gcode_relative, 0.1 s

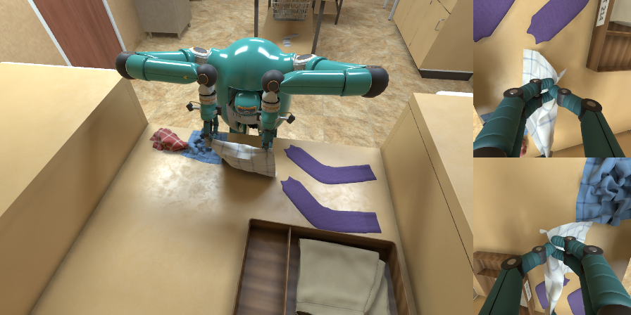R 403 -87 218, 24 0 -97, -97 0 -24, 0, tips 0 -4 142, 12 6 144, -12 6 145. L 412 126 219, 24 -1 -97, 97 0 24, 0, tips 0 3 142, 12 -5 145, -12 -4 145. Base. Camera 1015 179 878, -62 -17 -77, -21 98 -5

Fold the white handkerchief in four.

T1 G91 G1 X3.5 Y-4.8 Z13.4 A0.0 B-1.7 C0.1 S0.0
T2 G91 G1 X3.8 Y-4.2 Z14.5 A0.3 B-1.3 C-0.4 S0.4
